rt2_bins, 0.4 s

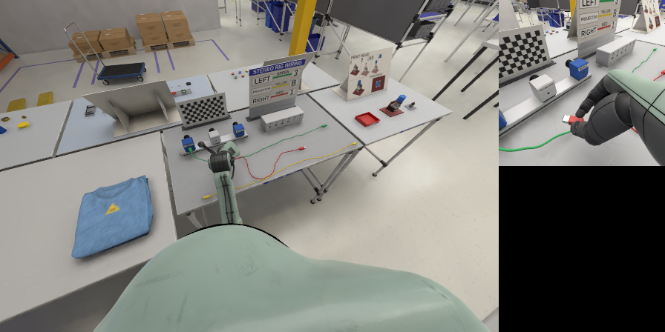R 654 -79 102, 48 31 -82, 52 -85 -2, 1, tips 22 42 148, 23 70 150, 8 54 75, -14 52 67. Base. Head -20 54. Camera 99 -25 748, 55 -20 -81, -35 -94 0

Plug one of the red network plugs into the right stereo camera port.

0 143 87 127 128 128 76 255 128 128 127 128 128 128 128 128 128 128 128 128 128 128 128 128 128
